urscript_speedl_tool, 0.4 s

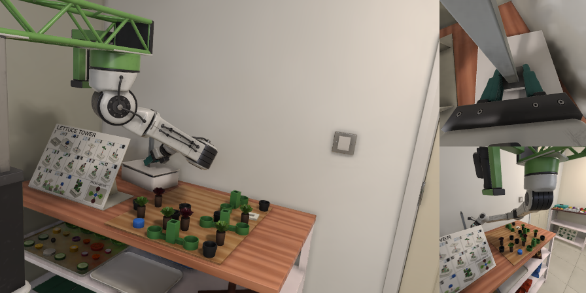R -298 464 1626, -62 61 48, 62 1 79, 40. Base. Camera 570, 2 21 98, 100 -10 0

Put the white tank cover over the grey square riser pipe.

speedl(in_tool([-0.019, -0.003, 0.016, 0.00, 0.00, -0.01]), a=5)
rq_move(112)
set_base([0.000, 0.000, 0.000])
